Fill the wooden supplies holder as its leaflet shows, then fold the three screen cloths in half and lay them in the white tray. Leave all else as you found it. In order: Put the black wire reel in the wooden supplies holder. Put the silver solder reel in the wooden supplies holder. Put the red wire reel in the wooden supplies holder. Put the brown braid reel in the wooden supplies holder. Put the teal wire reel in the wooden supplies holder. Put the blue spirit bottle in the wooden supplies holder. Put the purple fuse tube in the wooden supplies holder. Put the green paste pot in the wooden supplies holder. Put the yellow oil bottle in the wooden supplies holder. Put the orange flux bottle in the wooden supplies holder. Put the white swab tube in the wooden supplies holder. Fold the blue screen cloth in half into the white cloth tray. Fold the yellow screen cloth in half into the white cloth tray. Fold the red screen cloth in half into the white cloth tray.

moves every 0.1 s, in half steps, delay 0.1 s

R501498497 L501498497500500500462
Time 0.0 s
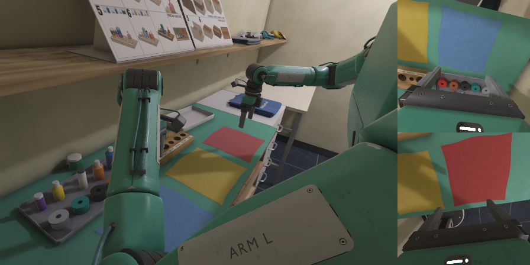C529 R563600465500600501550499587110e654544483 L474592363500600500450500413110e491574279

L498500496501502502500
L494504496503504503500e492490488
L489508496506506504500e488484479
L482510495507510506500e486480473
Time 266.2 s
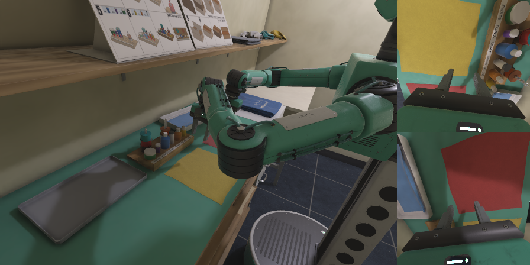C529 R542613486490599507583512446050e613567551 L512612441490599507417488555050e531563347

R494510404495498494500 L494510402495498494500
R495510406495498494500 L493510405495498494500
R496508412496498495500 L494510408495498494500
R496508418496498495500 L494508413495498494500
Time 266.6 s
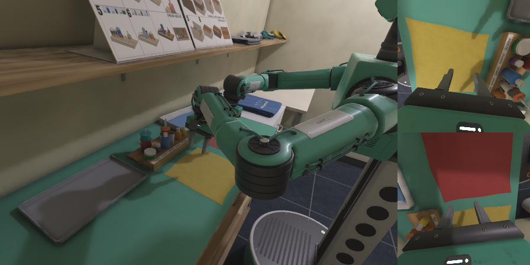C529 R540615466495600503584506446050e604569537 L510614421495600504416493554050e538560331

R495506425496500495500 L495506421496498495500
R496508432496500495500 L497506429498498495500
R498510442 L497508440498500495500
R499512452499498498500 L498512451497500497500
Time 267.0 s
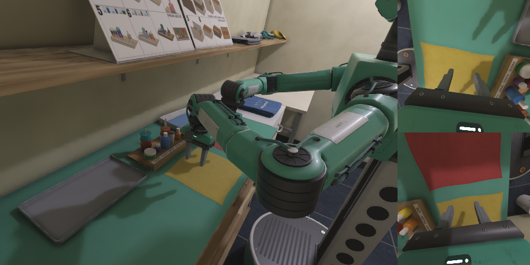C529 R538617451499600501585501447050e598570524 L509616404499600502415498553050e545557319

R499516468499498498500 L500516465497500499500
R501520478 L500520476
R502522490 L501522488499500498500
R503522497 L502524495
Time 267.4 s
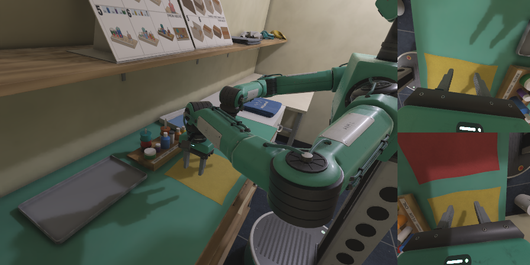C529 R538621444500600500585500448050e596571517 L508620397500600500415500553050e549556314

R502520499 L502520499
R502514499 L503514501
R503506501
L503500501
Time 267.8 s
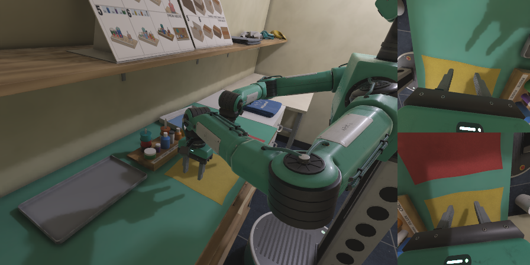C529 R538625444500600500585500448050e596573516 L508625397501600500415501553050e549557314

L503498501
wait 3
L503496503
hold
hold
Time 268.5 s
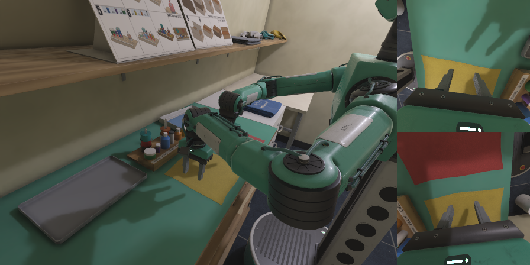C529 R538625444500600500585500448050e596574517 L508625397501600500415501553050e549557315

hold
R503502503 L503502503
R503508503 L505508502
R504516505 L505516502499498503500
R503522503497500499500 L507522501
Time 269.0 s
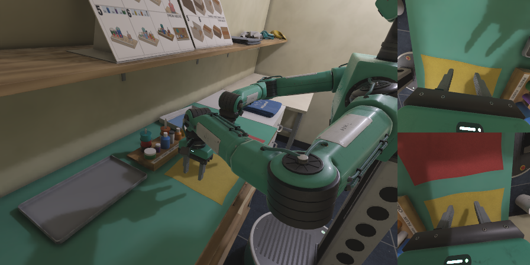C529 R538626444500600500585500448050e596574517 L508625398501600500415500553050e549558315

R504526505 L510526502
R504528505 L508526503500498500500
R504526505 L505526502
R502524504 L504524500
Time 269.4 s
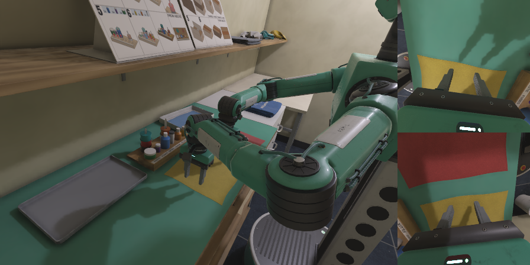C529 R538632445500600499585499448050e597577517 L509631398500600500415500552050e549560315

R503520501 L504518500
R503514501 L503512501
R503506501
R503500501
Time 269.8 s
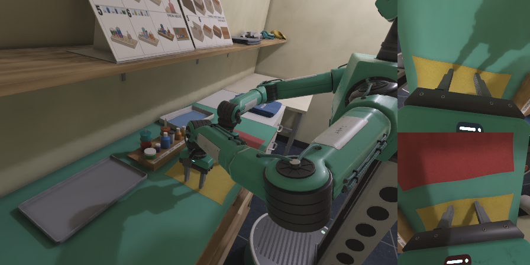C529 R538636445500600499585499448050e598579517 L510635398500600500414500551050e549561316

Re499506494
hold
hold
L502498499
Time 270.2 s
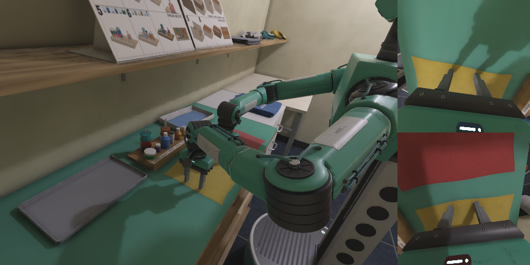C529 R538637445500600499585499448050e598580517 L510636398500600500414500551050e549561316

R503500501 L502500499
R503502501 L503504501
R503504501 L503504501
R503506501 L503504501
R502506499 L503504501
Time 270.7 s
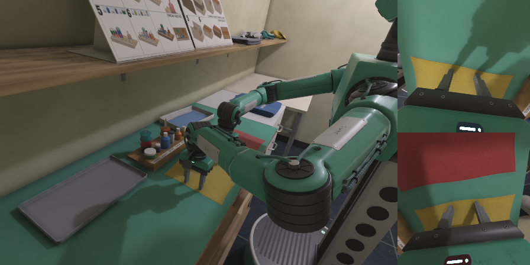C529 R538637445500600499585499448050e598580517 L510637398500600500414500551050e549561316

R502504499 L503504501
R502504499 L503504501
R502506499
hold
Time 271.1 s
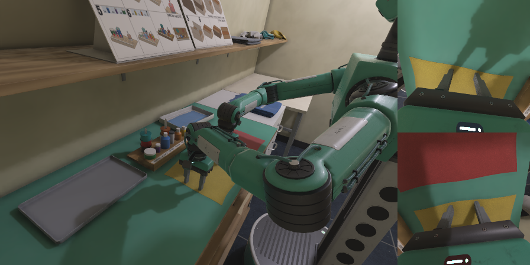C529 R538638445500600500585500448050e598580516 L510637398499600500414500551050e549562316

R502504499
L503506501
L503504501
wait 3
R502504499499498498497 L503504501500500500497
hold
R504504498500500500497 L503502501500500500497
R504504498498500501500
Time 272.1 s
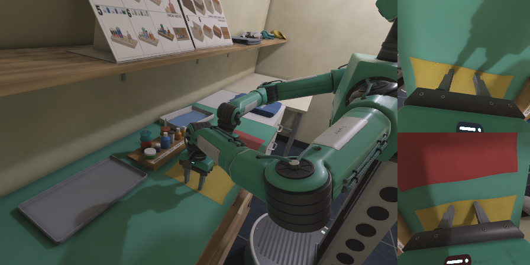C529 R538638446500600500585500448048e598580516 L510637398499600500414500551048e549562316

R504504498497500499497 L503504501500500500497
hold
R504504498499500498497 L503504501500500500497
hold
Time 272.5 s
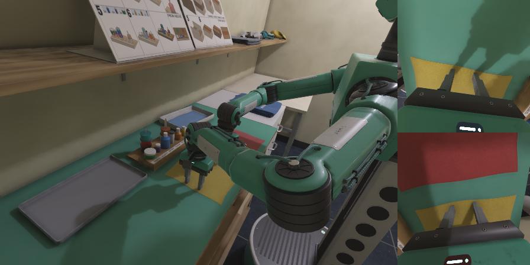C529 R538638446500600500585500448043e598580516 L510637398499600500414500551044e548562316

R504504498499500498497 L503502501500500500497
hold
R504504500497500499497 L503504501500500500497
hold
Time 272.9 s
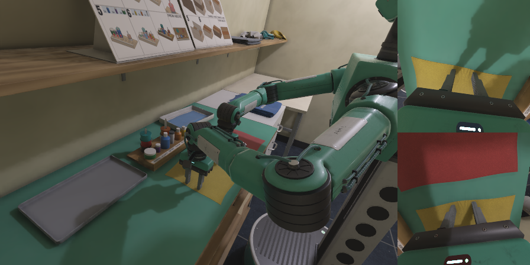C529 R538638446500600500585500448039e598580516 L510637398499600500414500551040e548562316

R504504498500500500497 L504504500500500500497
hold
R504504498499500498497 L502502499500500500497
L503504501
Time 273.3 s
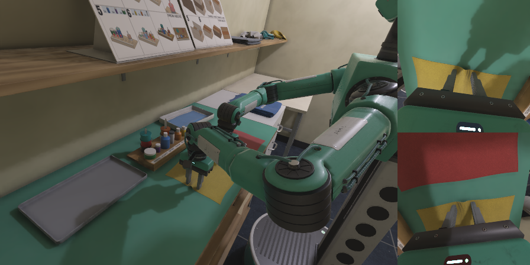C529 R538638446499600500585501448035e598580516 L510637398499600500414499551035e549562316

R504504500497500499497 L503504501500500500497
hold
R504504500500500500497 L503504501500500500497
hold
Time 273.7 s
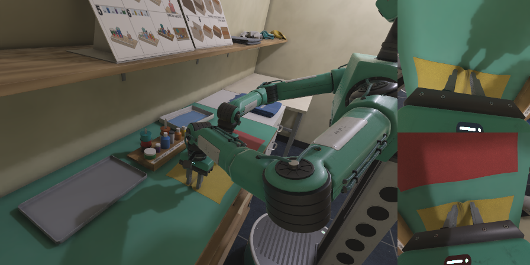C529 R538638446500600500586500448030e598580517 L510637398499600500414499551031e549562316

R504504498499500498497 L502502499500500500497
hold
R504506500499500498497 L503504501500500500497
R504504500
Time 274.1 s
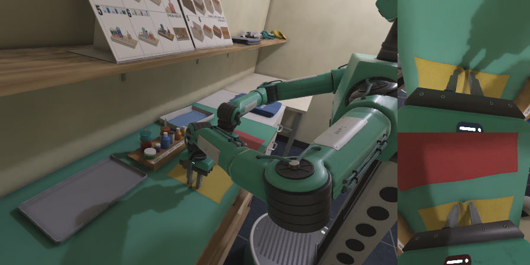C529 R538638446500600500586500448026e598580516 L510637398499600500414500551027e549562316

R504504500500500500497 L503504501500502500497
hold
R504504498499502498497 L503502501500500500497
hold
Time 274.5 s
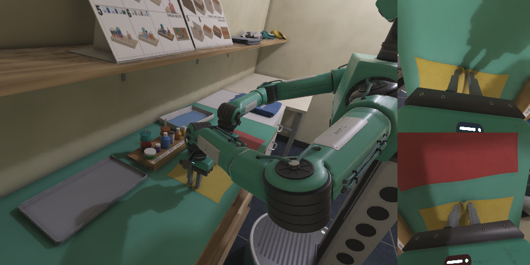C529 R538638446499600500586501448021e598580516 L510637398499600500415499552022e549562316

R504506498499500498497 L502504499500500500497
R504504500
R504504500498500501497 L503504501500500500497
hold
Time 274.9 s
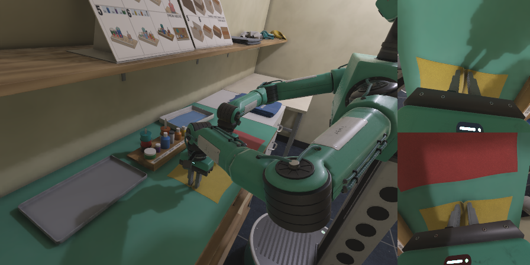C529 R538638446500600500585500448017e598580516 L510637398499600500414499552018e549562316

R502504499499500498497 L503502501500500500497
hold
R504504498500500500497 L502504499500500500497
hold
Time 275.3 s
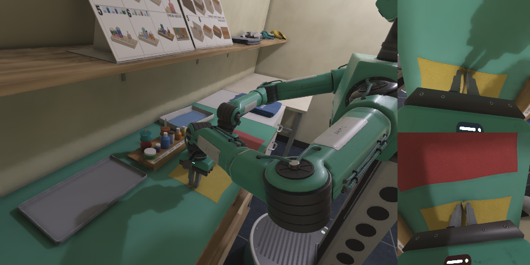C529 R538638446500600500586500448012e598580516 L510637398499600500414499552014e549562316

R504504500497500499497 L503504501500500500497
R504504500499500498500
R503506501500500500497 L503502501500500500497
hold
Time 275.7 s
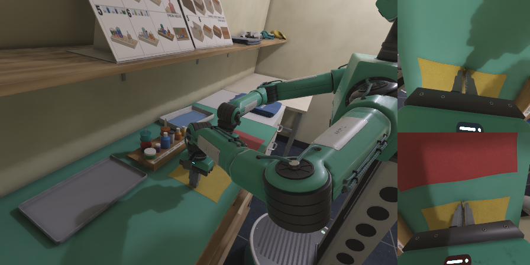C529 R538638445500600500586500448005e598580516 L510637398499600500414499552008e549562316

R503504501 L502504499
hold
hold
R503504501499500498507
hold
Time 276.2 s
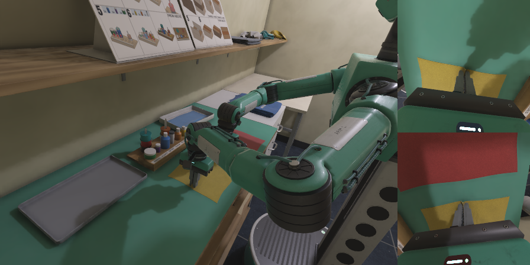C529 R538638445500600500586500448003e598580516 L510637398499600500414499552003e549562316

hold
hold
hold
R503506501 L503502501
hold
R503504501 L502504499
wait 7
R503504501500502500492 L503502501500500500497
hold
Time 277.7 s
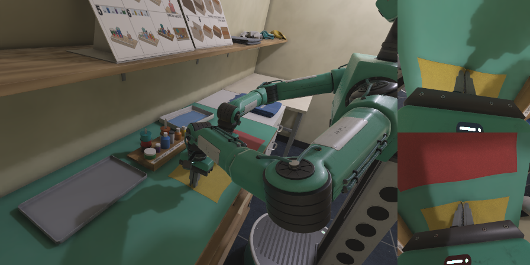C529 R538638445500600500586500448003e598580516 L510637398499600500414499552003e549562316

hold
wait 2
R503500501 L502498499499500498500
R503494501500498500500 L503492501
R503486501 L503482501
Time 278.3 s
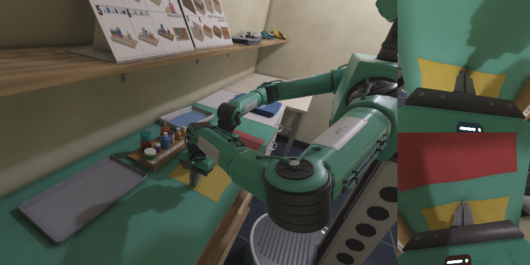C529 R538638445500600500585500448002e598580516 L510637398500600500414500552002e549562316

R503476501 L503474501
R503468501 L503468501
R503466501 L503466501
R503466501 L502464499
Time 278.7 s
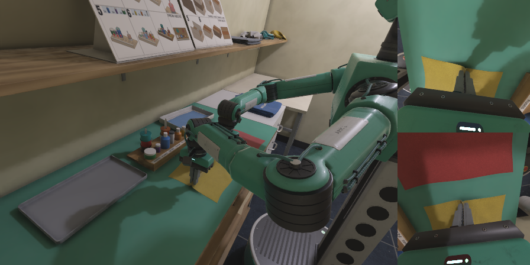C529 R538634445500600500586500449002e598578517 L510633398500600500414500552002e549561316

R503464501 L502464499
R503462501 L503464501
R503464501 L503462501
R503464501 L503462501
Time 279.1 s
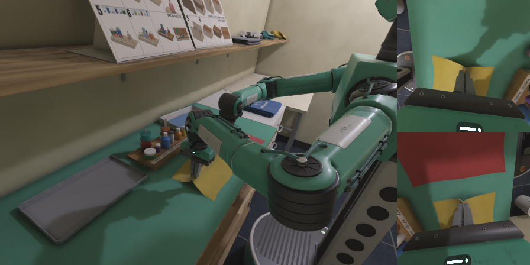C529 R538628445500600500586500449002e597574518 L510627398500600500414500552002e549559315

R503464501 L503464501
R503464501 L501464502
R503464501 L501462502
R503460501 L503460501
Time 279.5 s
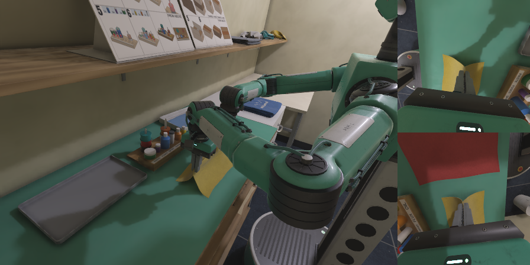C529 R538621446500600500586500448002e596571518 L510620398500600499414500552002e549557314

R503456501 L503458501
R503454503 L503454503
R505454506 L505452506
R512462521 L509460520
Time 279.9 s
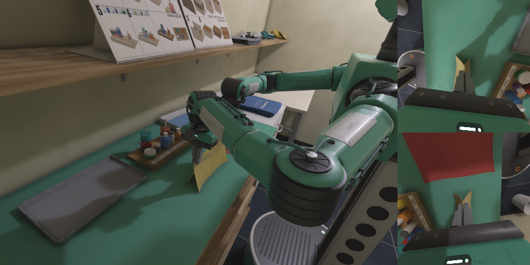C529 R538611446500600500586500449002e595567519 L510610398500600500414500552002e549555314

R516472537501502502500 L514472537503502501500
R524484553502502504500e519504546 L521484556e475504533
R529494564502502504500 L525492566502502504500
R531500569503502503500 L527496571502502505500
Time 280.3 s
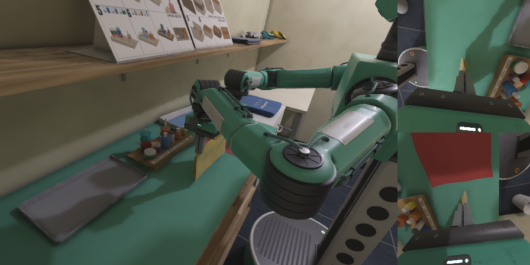C529 R541605452499600500585501448002e597564526 L512604405500600501415499552002e546555318

R529498570503502503500 L528500573
R531498569503502503500 L527498571503502503500
R531498569502502504500 L527498571503502503500
R531500569502502504500 L528498573502502505500
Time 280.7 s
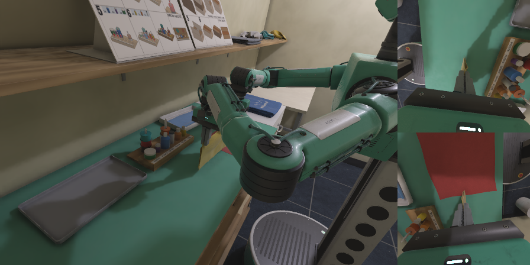C529 R547605466496600502584505447002e604565539 L517604420497600502415496553002e539558328

R531498569502502504500 L528498573502502505500
R531498569503502503500 L528498573
R531498569503502503500 L527498571503502503500
R531498569503502503500 L527498571502502505500e476508563
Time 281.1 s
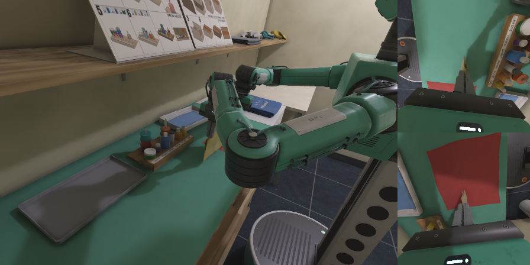C529 R553605481493600504584508446002e613565551 L523604435494600504416493554002e533562341

R531498569502502504500 L527496571502504505500
R531498569502502504500 L527496571
R529500570503502503500 L527498571503502503500
R528500568503502503500 L527498571504502505500
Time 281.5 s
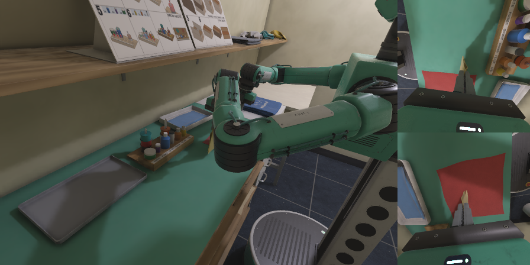C529 R558605493491599505583510445002e623565562 L527604447492600505418490556002e529564355

R526498567504504505500 L523498571505502506500
R511496565506504508500 L510496568507502510500
R496496561508502514500 L493496562508502514500
R478494554513502518500 L475496557512502517500
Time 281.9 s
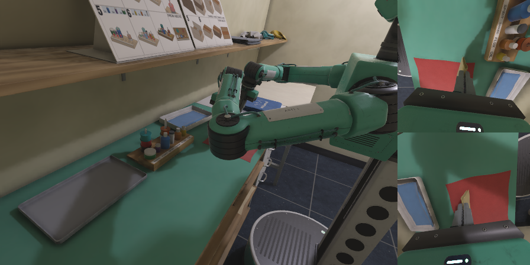C529 R564605507489599508581514443002e634563570 L532604462489599508419486556002e527566368

R468494551516502521500 L463494554516504521500
R461492550517502523500 L457492552517504523500
R461492550517502523500 L457492552517502523500
R461492550517504523500 L457492552517502523500e499498522
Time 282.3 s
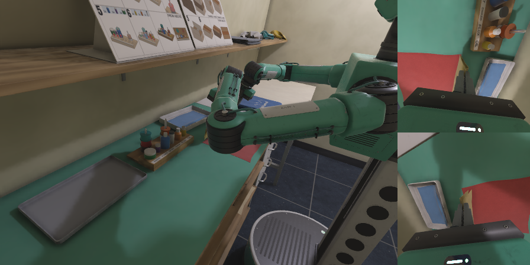C529 R558604520474595519577532445002e639562573 L525603476475595519423469556002e526566375

R461492550517504523500 L458492554517502523500
R461492550516502521500 L457492552517502523500
R460492548514502522500 L457492552516502521500
R456492548513502518500 L454492549513502518500
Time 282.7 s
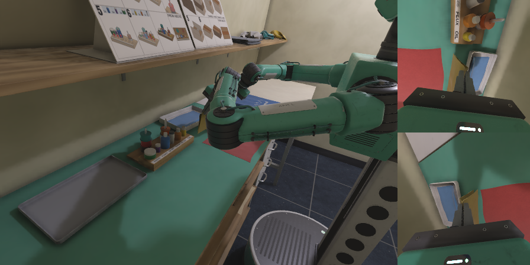C529 R549603531461587530570549448002e641561575 L516602487461587530430451552002e526566379

R453494547511502515500 L449492547511502515500
R446494546507500510500 L446494546509502511500
R443496543506500508500 L443496543506500508500
R441496544505500506500 L441496544505500506500
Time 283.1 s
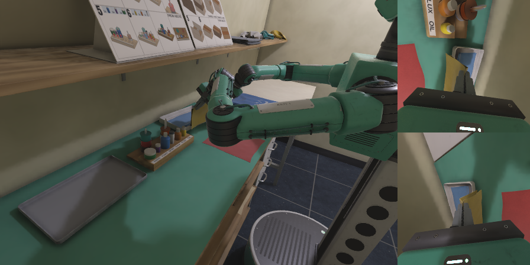C529 R539602541452580536563560451002e641561575 L506601497453580537437440549002e527567385

R443498543504500505500 L441496544504500505500
R443498543502500505500 L444498542504500505500
R445500540 L445500540e503490547
R449500538 L449502538
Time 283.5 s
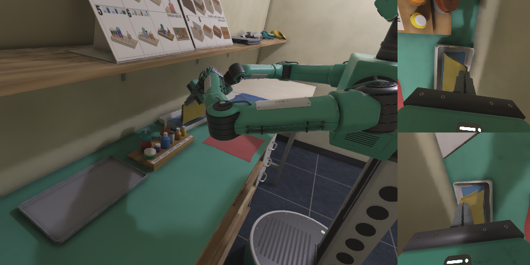C529 R528602550450578539562563453002e637560573 L495601506450578539438437547002e527567393

R454500534 L454502534
R458502530 L458502530
R462502528 L462500528
R468500525 L468500525
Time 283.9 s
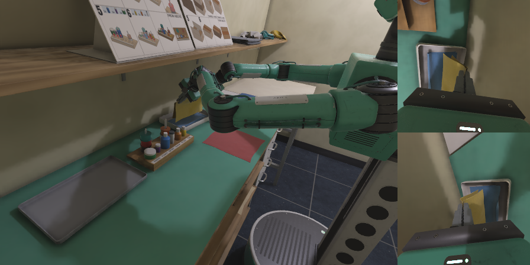C529 R517603559449577539561564453002e632560570 L483602515450577539439436547002e528565402

R471498524 L472500521
R475498518 L477500517
R478500514 L478498514
R480500513 L480500513
